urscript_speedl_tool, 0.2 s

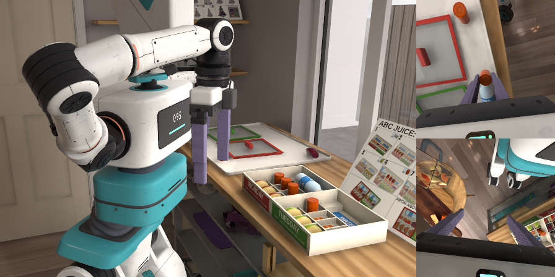R 9 296 785, 0 100 0, 34 0 94, 128. L -28 515 1793, 0 100 0, -96 0 -27, 34. Base. Camera 1394, 0 29 96, 100 0 0

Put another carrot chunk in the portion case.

speedl(in_tool([0.000, 0.000, 0.000, 0.00, 0.00, 0.00]), a=5) # right
rq_move(0) # right
speedl(in_tool([0.051, -0.014, -0.148, 0.00, 0.00, 0.00]), a=5) # left
rq_move(194) # left
set_base([0.000, 0.000, 0.00])
